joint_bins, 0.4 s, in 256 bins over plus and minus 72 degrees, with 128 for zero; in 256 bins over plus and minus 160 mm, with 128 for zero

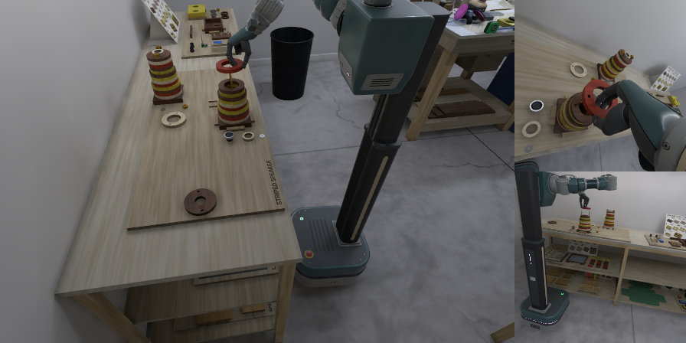R joints 112 63 -106 140 62 -91 100, 426 -189 1125, 0 0 -100, 92 -40 0, 16, tips 15 32 123, 24 63 125, 7 64 125, -10 43 56, -22 42 51. Torso joints 788. Base. Camera 416 816 1584, -3 -70 -71, -100 6 -1

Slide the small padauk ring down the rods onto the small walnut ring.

127 129 127 128 126 129 128 3 128 128 128 128 128 128 128 128 128 128 128 128 128 128 128 128 128 128 128
